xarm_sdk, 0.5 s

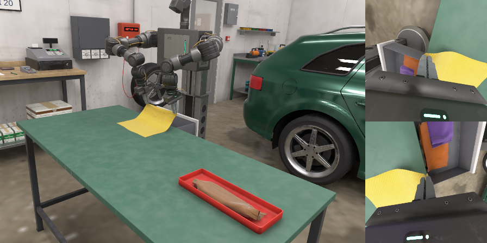R 384 -30 914, -27 9 -96, -95 16 28, 2. L 422 239 913, -29 0 -96, 95 -15 -28, 2. Base. Camera 1719 1245 1389, -77 -56 -31, -60 80 5
right.set_servo_cartesian([384.2, -29.8, 913.7, 163.6, 2.7, -100.2])
right.set_gripper_position(16)
left.set_servo_cartesian([422.5, 239.0, 913.2, -163.5, 2.8, 81.8])
left.set_gripper_position(15)
base.move(0.0, 0.0, 0.0)

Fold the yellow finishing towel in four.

right.set_servo_cartesian([351.8, -23.8, 943.8, 158.5, 2.6, -100.4])
right.set_gripper_position(34)
left.set_servo_cartesian([390.9, 244.8, 943.9, -158.3, 2.5, 81.9])
left.set_gripper_position(30)
